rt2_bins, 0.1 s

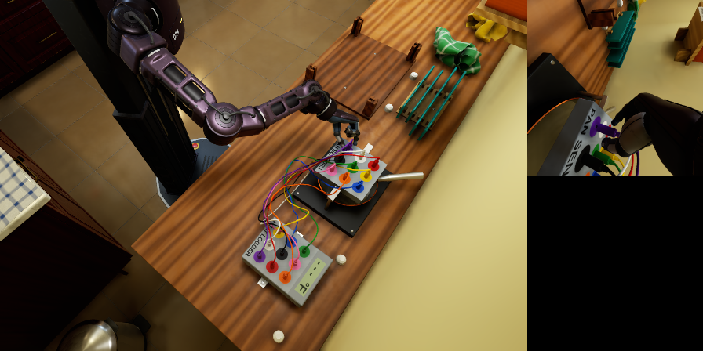R 659 -229 164, 34 -69 -64, 88 47 -4, 13, tips 13 22 104, 12 58 105, 5 36 60, -8 34 52, -18 33 47. Base. Camera 476 -764 942, -7 46 -89, 99 12 -2

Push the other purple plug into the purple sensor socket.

0 129 123 129 129 126 128 216 128 128 128 128 128 128 128 128 128 128 128 128 128 128 128 128 128 128
